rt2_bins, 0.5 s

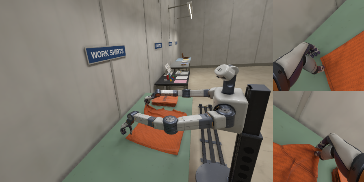R 838 -172 103, 26 1 -97, 97 4 26, 2, tips 15 37 125, 21 54 127, 3 54 126, -13 47 122, -27 49 109. L 781 339 67, -7 -1 -100, -100 -1 7, 48, tips 15 -15 124, 21 -78 125, 4 -78 125, -13 -79 122, -27 -81 109. Base. Camera 161 1077 795, 51 -79 -33, -86 -51 -11

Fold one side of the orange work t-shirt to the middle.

0 128 128 128 128 128 128 255 128 128 128 128 128 128 128 128 128 128 128 128 128 128 128 135 130 103 128 128 128 128 128 128 128 128 128 128 128 128 128 128 128 128 128 128 128 128 128 128
